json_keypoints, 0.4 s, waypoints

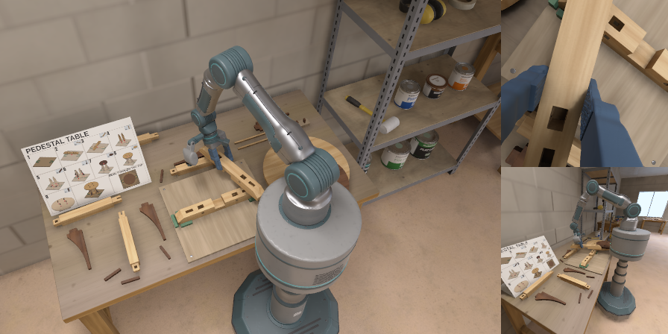R 470 125 842, -35 -10 -93, -32 95 2, 44. Base. Camera -563 516 2247, 55 -28 -79, -43 -90 2
{"arm": {"points": [512.2, 136.6, 953.9, 480.1, 95.0, 841.5, 460.0, 155.4, 842.9]}, "base": [0.0, 0.0, 0.000]}

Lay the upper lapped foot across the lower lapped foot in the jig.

{"arm": {"points": [430.6, 210.3, 941.5, 388.0, 184.1, 829.3, 388.2, 237.6, 829.4]}, "base": [0.2, -0.1, 0.000]}
